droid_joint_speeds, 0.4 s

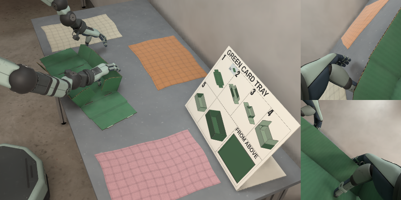R joints 66 27 60 72 -29 23 -83, 629 -63 40, 48 34 -81, 79 24 57, 81, tips 13 -11 103, 18 89 104, 4 90 106, -10 91 102. L joints 83 26 62 72 34 29 -40, 628 175 31, 5 -1 -100, -99 -12 -5, 81, tips 12 10 103, 18 -89 104, 3 -89 105, -11 -90 102. Torso joints 794. Base. Camera 413 -1219 982, 25 69 -68, 95 -32 2

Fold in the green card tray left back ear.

[-0.01, -0.01, 0.00, -0.02, 0.00, -0.01, 0.01, 0.00, -0.002, -0.009, -0.004, 0.000, 0.000, 0.000, 0.000, 0.000, 0.000, 0.000, 0.000, 0.000, 0.06, 0.24, -0.05, 0.56, -0.18, 0.37, 0.11, 0.00, 0.000, 0.000, 0.000, 0.000, 0.000, 0.000, 0.000, 0.000, 0.000, 0.000, 0.000, 0.000, 0.000, 0.000, 0.000, 0.000]
